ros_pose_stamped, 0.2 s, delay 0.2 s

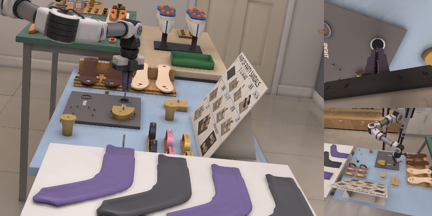R 706 36 68, 1 0 -100, 87 50 0, 5. Base. Camera 703 -1860 687, 7 94 -34, 99 -3 12
pose: {position: {x: 0.7056, y: 0.0361, z: 0.0678}, orientation: {x: 0.501, y: 0.865, z: 0.001, w: 0.002}}
gripper: {position: 0.0048}
base: {forward: 0.0000, left: 0.0000, turn_left: 0.000}

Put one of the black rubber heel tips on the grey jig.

pose: {position: {x: 0.7053, y: 0.0362, z: 0.0788}, orientation: {x: 0.501, y: 0.865, z: 0.001, w: 0.002}}
gripper: {position: 0.0000}
